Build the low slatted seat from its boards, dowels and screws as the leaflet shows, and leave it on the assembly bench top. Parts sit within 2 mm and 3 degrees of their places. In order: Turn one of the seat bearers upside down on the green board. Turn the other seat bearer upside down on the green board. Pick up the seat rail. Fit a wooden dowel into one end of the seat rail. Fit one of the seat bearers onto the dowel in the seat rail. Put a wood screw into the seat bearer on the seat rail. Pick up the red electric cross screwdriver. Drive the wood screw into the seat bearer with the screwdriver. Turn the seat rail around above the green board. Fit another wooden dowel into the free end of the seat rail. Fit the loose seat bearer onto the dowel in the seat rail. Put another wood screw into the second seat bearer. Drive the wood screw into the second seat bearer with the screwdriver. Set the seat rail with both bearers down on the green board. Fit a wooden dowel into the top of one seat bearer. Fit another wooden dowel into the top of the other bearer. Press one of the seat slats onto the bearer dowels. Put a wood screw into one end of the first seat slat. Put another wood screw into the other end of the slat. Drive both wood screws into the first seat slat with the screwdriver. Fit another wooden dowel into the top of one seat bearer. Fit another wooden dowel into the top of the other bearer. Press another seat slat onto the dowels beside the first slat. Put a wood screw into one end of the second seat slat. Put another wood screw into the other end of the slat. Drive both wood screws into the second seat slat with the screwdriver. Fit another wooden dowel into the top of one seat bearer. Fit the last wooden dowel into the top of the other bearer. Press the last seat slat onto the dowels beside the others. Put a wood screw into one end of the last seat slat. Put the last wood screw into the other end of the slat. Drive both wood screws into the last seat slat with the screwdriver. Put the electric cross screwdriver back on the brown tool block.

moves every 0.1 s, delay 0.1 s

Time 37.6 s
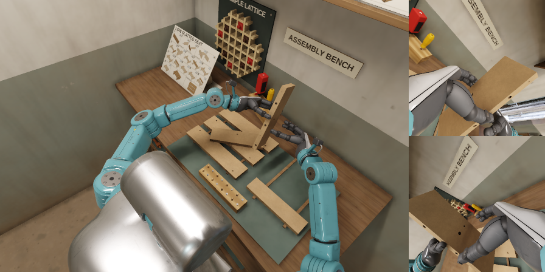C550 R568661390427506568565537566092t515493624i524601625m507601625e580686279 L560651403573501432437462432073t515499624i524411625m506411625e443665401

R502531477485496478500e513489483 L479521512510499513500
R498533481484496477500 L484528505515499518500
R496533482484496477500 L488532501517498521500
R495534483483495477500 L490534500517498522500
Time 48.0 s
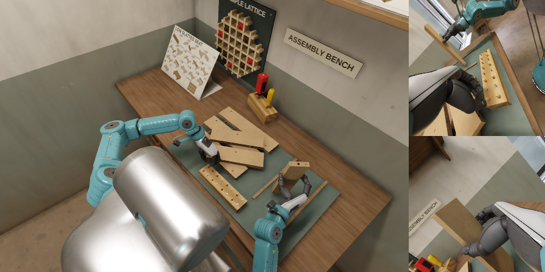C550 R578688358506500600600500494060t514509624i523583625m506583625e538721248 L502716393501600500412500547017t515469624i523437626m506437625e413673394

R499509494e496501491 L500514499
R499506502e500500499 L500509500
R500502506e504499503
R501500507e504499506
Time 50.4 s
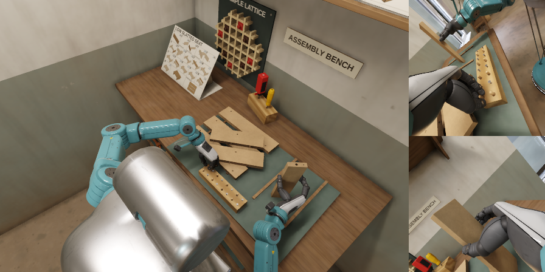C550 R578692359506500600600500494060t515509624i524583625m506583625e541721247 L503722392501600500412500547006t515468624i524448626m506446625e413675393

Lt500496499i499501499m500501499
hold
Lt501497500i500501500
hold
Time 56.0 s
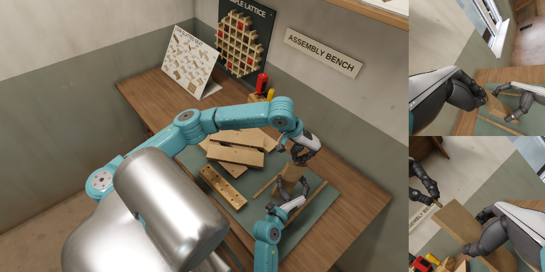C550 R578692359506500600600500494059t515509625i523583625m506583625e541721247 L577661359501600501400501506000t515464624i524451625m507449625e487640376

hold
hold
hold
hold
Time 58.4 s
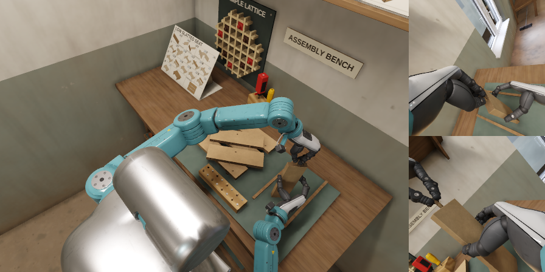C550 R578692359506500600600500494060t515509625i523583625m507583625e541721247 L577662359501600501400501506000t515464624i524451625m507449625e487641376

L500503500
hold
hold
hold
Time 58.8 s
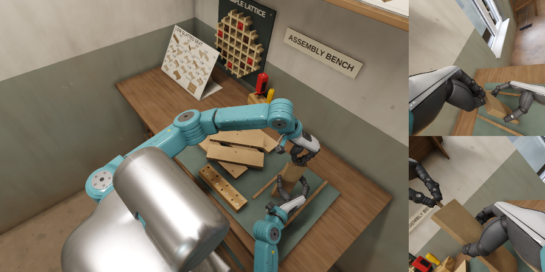C550 R578692359506500600600500494060t515509625i523583625m507583625e541721247 L577663359501600501400501506000t515464624i524451625m506450625e487641376

hold
hold
hold
R500501504 Lt500501501i501497501m500496502
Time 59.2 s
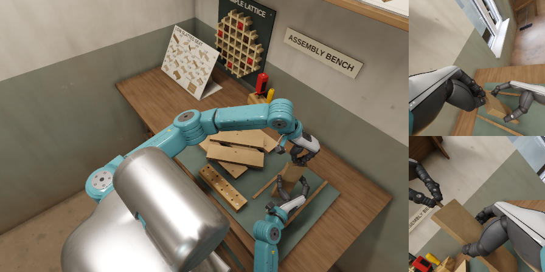C550 R578692359506500600600500494060t515509625i523583625m507583625e541721247 L577663359501600501400501506000t515464624i524451625m506450625e487641376

R500501507 Lt499518503i503479504m501477504
R500501506 L500500500t500536501i502457502m501461502
R500501503 L500498500t500538498i502458499m500462499
L500495500i498474498m499471497
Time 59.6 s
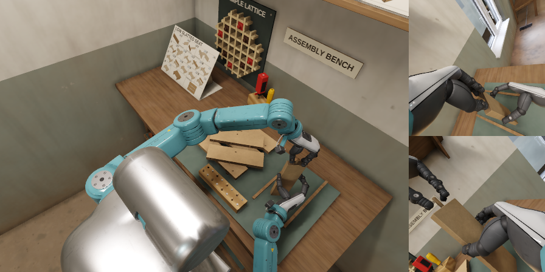C550 R578692361506500600600500494060t516509625i523583625m507583625e540721249 L577663359501600501400501506037t515481627i526431629m507428628e487641376

L500490500t500512498i498483496
L500484500i498490497
L500480501500499500500
L496484509500493500500
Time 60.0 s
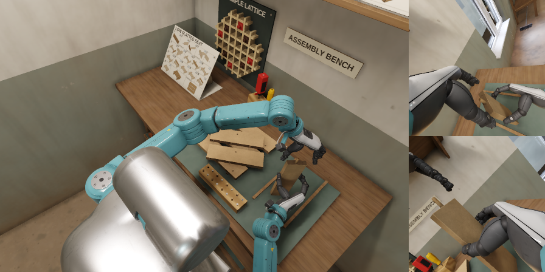C550 R578692361506500600600500494060t516509625i523583625m507583625e540721249 L577659359501600501400501506090t515507624i524404627m506399626e488639376

L491491519500486500500
Rt502541490 L484499531500480500500
L480504539500476500500
L476512547500474500500
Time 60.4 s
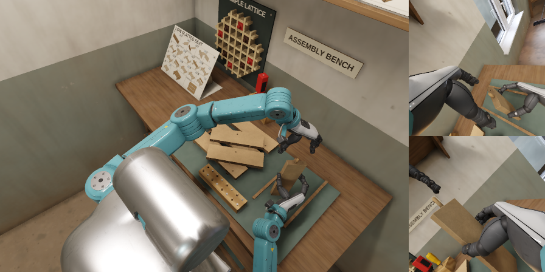C550 R578692361506500600600500494060t516509625i523583625m507583625e540721249 L573654366501600501401501488091t515507624i523404627m506399625e485637378

L474519552500474500500e474508523
L473525553500475501500e474510521
L474528552500476501500e475513518
L475532550499477500500e477516516
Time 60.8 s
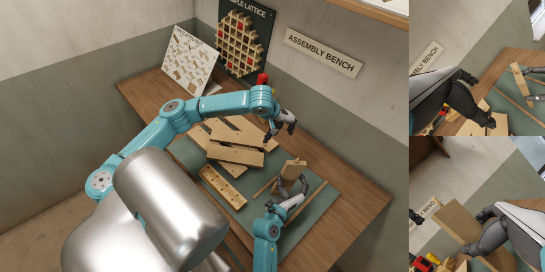C550 R578692361505500600600500495059t515509624i523583625m507583625e540721249 L563661387501600501412501452091t515507624i523404627m506399625e474640388

L476534549500478500500
L476536548500479500500
L477539546500479501500
L478541545500479501500
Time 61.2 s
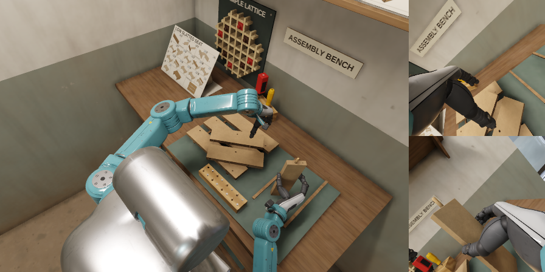C550 R578692361505500600600500495059t515509624i523583625m507583626e540721249 L551677410501600500435501424091t515507624i523404627m506399625e463649394

L478543543500478500500
L479544540500478500500
L482545536500479500500e498516499
L486543530501481500500
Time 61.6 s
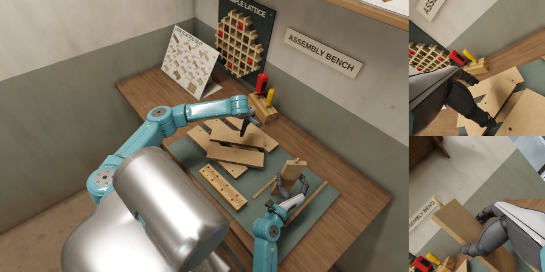C550 R578692361506500600600500494059t515509624i523583625m507583626e540721249 L543693426500600500458500409091t515507624i523404627m506399625e460656395

L489540522501484500500
L494537512500490500500
L498531505500496500500
L499518502
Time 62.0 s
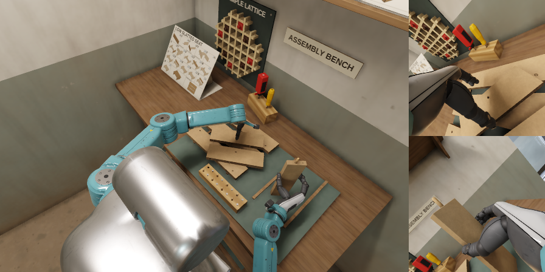C550 R578692361506500600600500494059t515509624i523583625m507583626e540721249 L538710435500600500480500402091t515507624i523404627m506399625e461662393

hold
L500500500
hold
hold
L501512500
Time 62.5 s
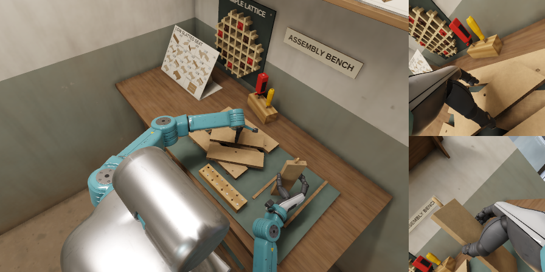C550 R578692361506500600600500494059t515509624i523583625m507583626e540721249 L538715436500600500480500402091t515507624i523404627m506399625e461665393

L501523500
L501527500
L500521501
L500512500
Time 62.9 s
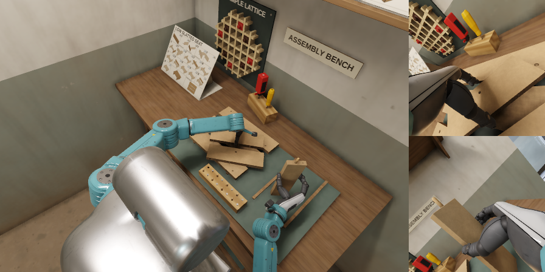C550 R578692361506500600600500494059t515509624i523583625m507583626e540721249 L538722436500600500480500402091t515507624i523404627m506399625e462668391

hold
Li500495498
L500501500i501494497
Li501494497
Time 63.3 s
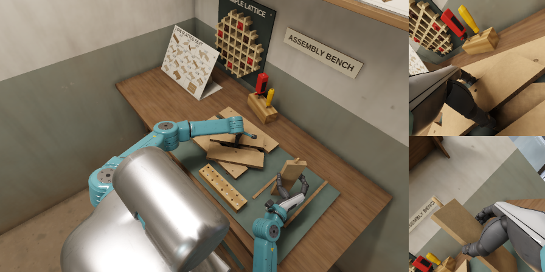C550 R578692361506500600600500494059t515509624i523583625m507583626e540721249 L538725436500600500480500402091t515507624i523403627m506399625e462670391

Lt500494500i500497498m500505500
Li500499499
Lt500495500i500499499m500505500
Lt500495500i500493498m500505500
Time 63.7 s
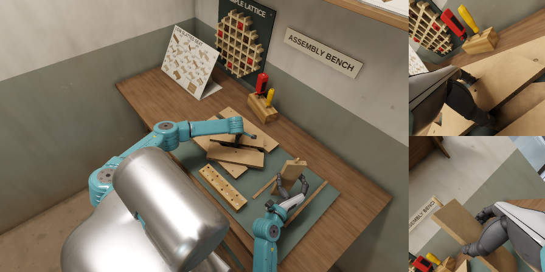C550 R578692361506500600600500494059t515509624i523583625m507583626e540721249 L538725436500600500480500402085t515503624i523403627m506403625e462670391

L500500500t500499500m500505500
Lm500505500
Lm500505500
Lt500492501i500501500m500503500
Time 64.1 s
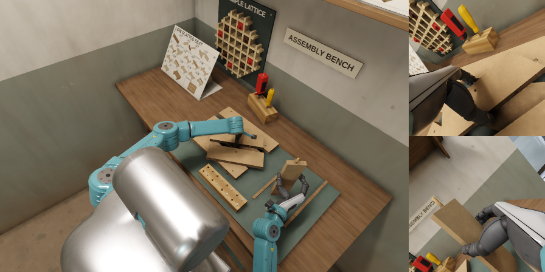C550 R578692361506500600600500494059t515509624i523583625m507583626e540721249 L538725436500600500480500402083t515501624i523398626m506408625e462670391

Lt501475500i500509502m500509499
Lt502461496i499516503m500517497
Lt502458494i499514502m500521497
Lt502458494i500514502m499522497
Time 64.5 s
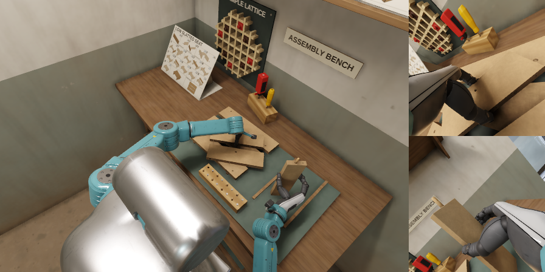C550 R578692361506500600600500494059t515509624i523583625m507583626e540721249 L538725436500600500480500402076t515498625i523404627m507409625e462670391

Lm499522496
hold
L500496500
L500486500e499490504
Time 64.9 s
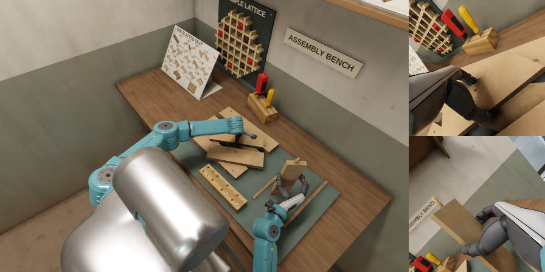C550 R578692361506500600600500494059t515509624i523583625m507583626e540721249 L538725436500600500480500402075t515497625i523405627m506409625e462670391

L501473500
L501462500500502500500
L505453495499507500500
L509446490498514500500
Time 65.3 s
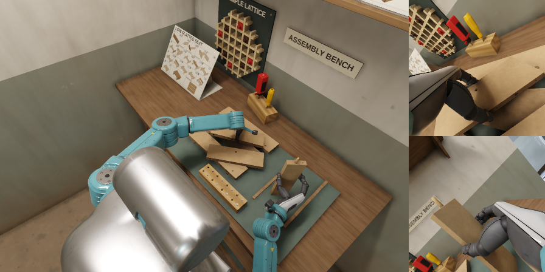C550 R578692361506500600600500494059t515509624i523583625m507583626e540721249 L538716436500600500479500402075t515497625i524406628m506409625e461665393

L514442484498520499500
L517443479498522498500e499474504
L519445474498522498500e503474501
L520447471498522498500e507474499
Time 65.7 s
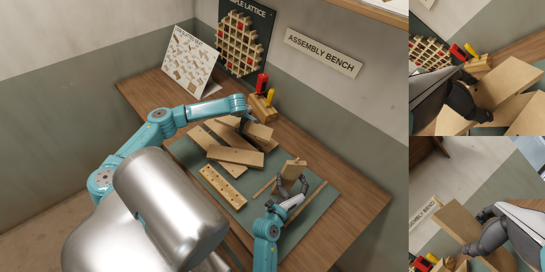C550 R578692361506500600600500494059t515509624i523583625m507583626e540721249 L543693429501600497455498411075t515497625i524406628m506409625e460655395

L521449467498521498500e511477496
L522451465499520498500
L523453463499519498500i498512501
L523455460499519498500
